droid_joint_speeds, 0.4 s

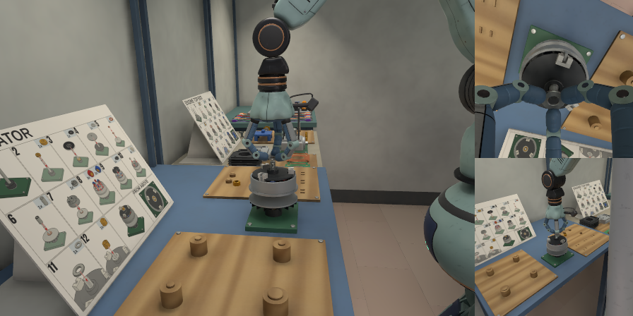R joints -19 14 117 -4 43 -78, 386 137 134, 1 0 -100, -17 99 0, 20, tips 0 -19 132, 15 8 132, -16 8 132. Torso joints 287. Base. Camera 97 789 342, 48 -83 -27, -87 -49 -4

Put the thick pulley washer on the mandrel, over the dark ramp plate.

[0.02, 0.03, 0.00, 0.04, -0.02, -0.05, 0.96, 0.000, 0.000, 0.000, 0.000, 0.000, 0.000, 0.000, 0.000, 0.000, 0.000, 0.000, 0.000, 0.000]
